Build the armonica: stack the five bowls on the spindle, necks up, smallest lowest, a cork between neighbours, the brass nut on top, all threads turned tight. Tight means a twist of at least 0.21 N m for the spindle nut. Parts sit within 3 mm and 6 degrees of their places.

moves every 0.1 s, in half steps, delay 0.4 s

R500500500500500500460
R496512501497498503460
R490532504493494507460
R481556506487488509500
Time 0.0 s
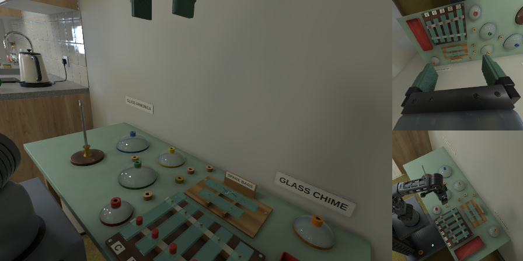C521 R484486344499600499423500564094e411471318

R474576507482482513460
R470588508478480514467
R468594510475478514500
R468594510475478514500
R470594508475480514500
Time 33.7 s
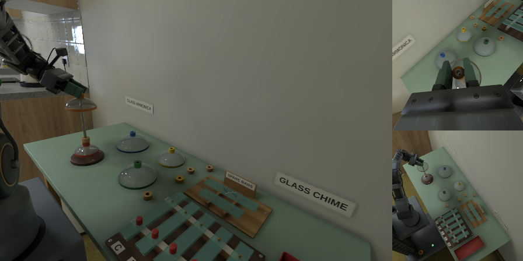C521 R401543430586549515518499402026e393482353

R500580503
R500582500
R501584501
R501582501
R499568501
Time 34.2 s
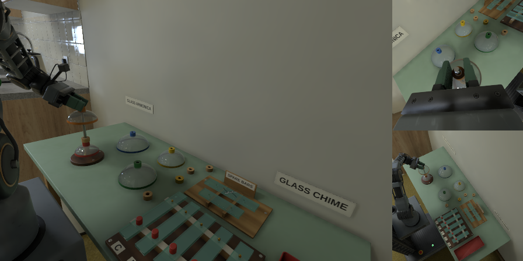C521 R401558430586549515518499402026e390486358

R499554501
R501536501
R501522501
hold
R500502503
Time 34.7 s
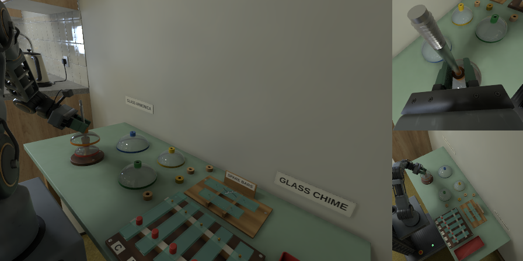C521 R401578430586549515518499402026e385494366

hold
hold
R501504501500500500520
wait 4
R500500500
hold
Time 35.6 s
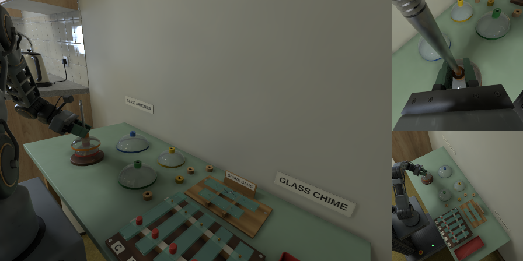C521 R401580430586549515518499402026e385496368

hold
hold
hold
R479492495
R457486491500500500503
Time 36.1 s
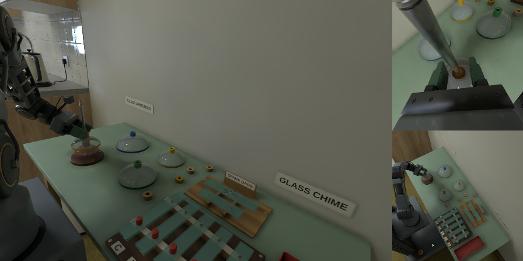C521 R401581430586549515518499402046e385496368

R444478483
R450476472
R474472451
R501470432
R524468422
R537472421500500503500
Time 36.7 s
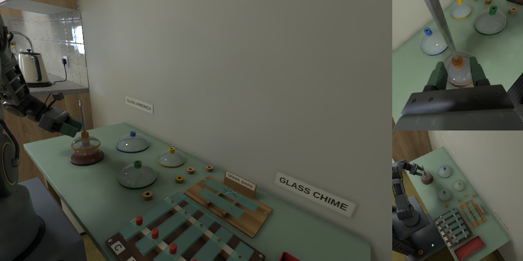C521 R391577426586549515518499402049e381495364

R561482437
R584494456500498503500
R597508477498498504500
R601516490498496504500
R600522501497496506500
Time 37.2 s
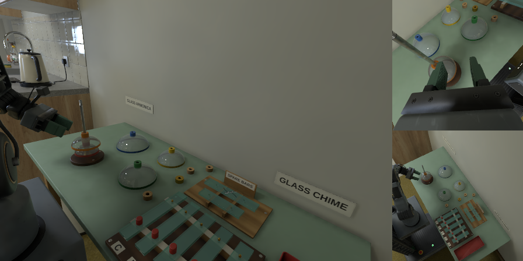C521 R400569407585550516519500402049e388483351

R599524508497496506500
R600524515500496506500
R601524516500494506500
R604526517498494504500
R604526517498494504500
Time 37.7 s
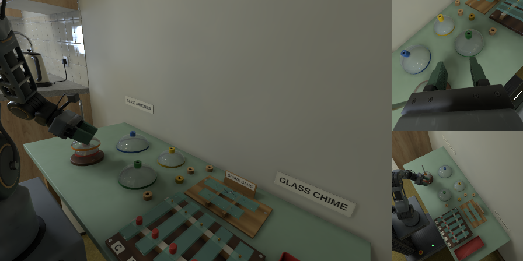C521 R424574405582554518522499402049e400478348

R604526517498496504500
R604524517500496506500
R604524517500494506500
R604526517498494504500
R605526518498496504500
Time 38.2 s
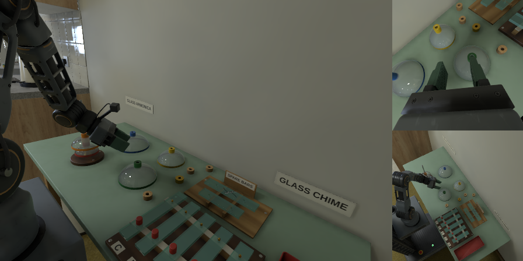C521 R454581409578559521527499404049e411480352

R605526518500496506500
R607524517500494506500
R605524515498494504500
R604524517498496504500
R595524516498496504500
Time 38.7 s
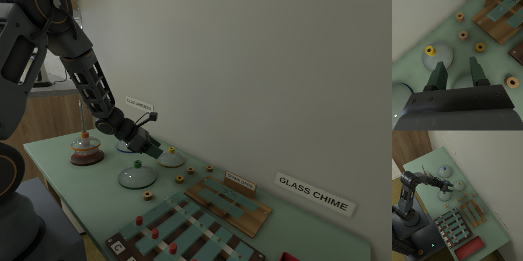C521 R479587413574563523530499405049e425484358

R579518512498496504500
R556512509
R529506506500498500500
hold
R501500501
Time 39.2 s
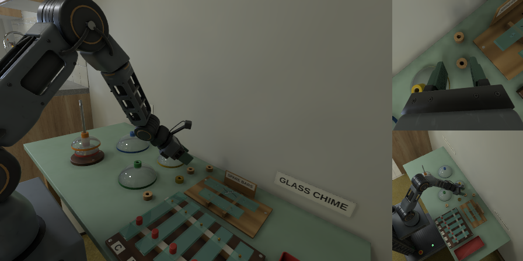C521 R506594416570567525534499406049e440492362

hold
R500502500
R500514500
R500528500
R500538500
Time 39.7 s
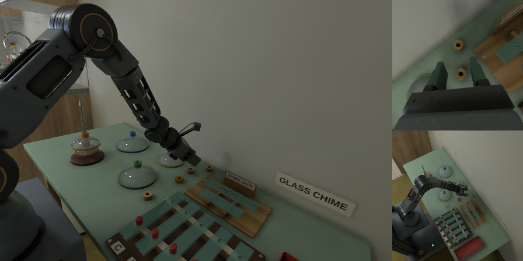C521 R508595417570567525535499406049e442493362

R499540499
R500534500
R500526500
R500516500
hold
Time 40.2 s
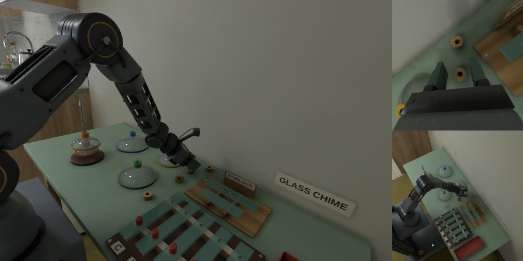C521 R508602417570567525535499406049e445498365

hold
R499498499500500500460
R499500499500500500460
R500500500500500500460
R500500500499500501460
R500500500499500501464
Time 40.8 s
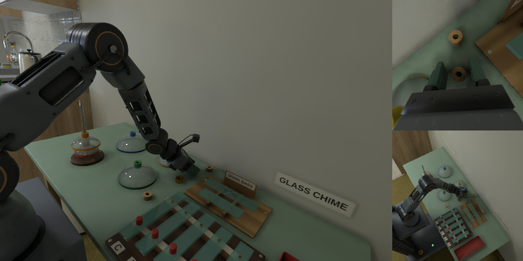C521 R508605417570567525535499406049e446500367

R500500500500500500500
hold
hold
hold
hold
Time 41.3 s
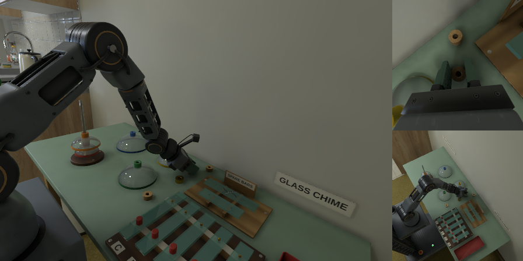C521 R508605417570567525535499406029e446500367

R500478500
R496454501
R479436503
R459430505500502500500
R439432507500504500500
R423436507500504500500
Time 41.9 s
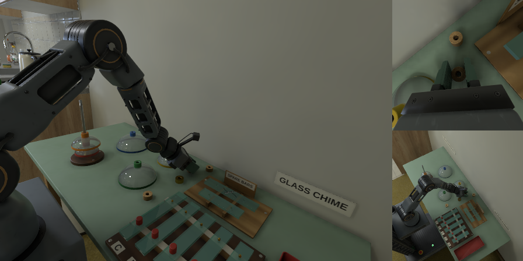C521 R508601417570567525535499406029e444497365

R415440510500504500500
R415442510500504500500
R415442510500504500500
R415440510500504500500
R415440510499504501500
